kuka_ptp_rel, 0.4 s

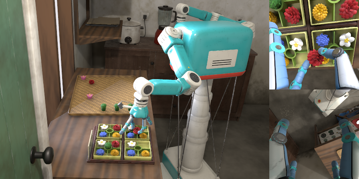R joints 91 19 -57 98 93 -105 7, 353 21 280, 0 0 -100, 0 100 0, 126, tips 0 -73 123, 72 0 123, 0 72 123, -72 0 123. L joints -60 4 91 91 -121 96 -80, -350 578 78, -2 10 -99, 94 35 2, 29, tips 0 21 123, 90 0 114, 0 -21 123, -90 0 113. Torso joints 472. Base. Camera -1352 978 792, 84 -32 -43, -33 -94 5

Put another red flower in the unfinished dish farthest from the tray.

R: PTP_REL {A1 -0.07, A2 0.01, A3 -0.05, A4 0.03, A5 -0.06, A6 0.05, A7 -0.02}
L: PTP_REL {A1 -0.35, A2 1.72, A3 3.41, A4 -12.33, A5 -1.62, A6 -2.50, A7 -6.07}
L: GRIP(13.9)
